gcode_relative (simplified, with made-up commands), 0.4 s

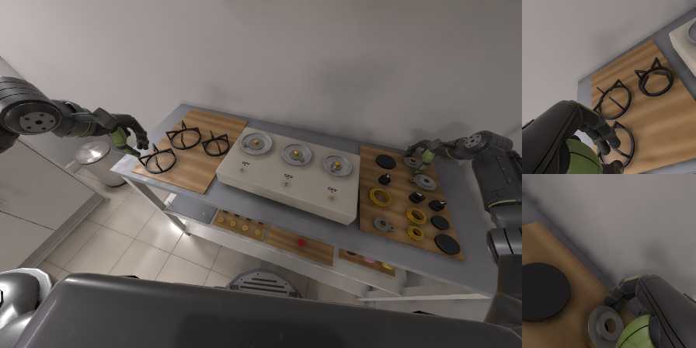R 595 -537 23, 1 1 -100, 100 -3 1, 67, tips 15 6 124, 24 88 125, 7 88 125, -10 40 66, -22 39 60. L 401 380 195, 0 0 -100, -100 -1 0, 13, tips 15 -33 124, 24 -61 125, 6 -61 125, -10 -40 66, -21 -39 59. Base. Camera 95 7 543, 59 6 -80, 10 -99 0

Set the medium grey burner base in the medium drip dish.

T1 G91 G1 X1.3 Y-2.0 Z-0.7
T1 M100 (middle) -1.0 -0.2 -0.1
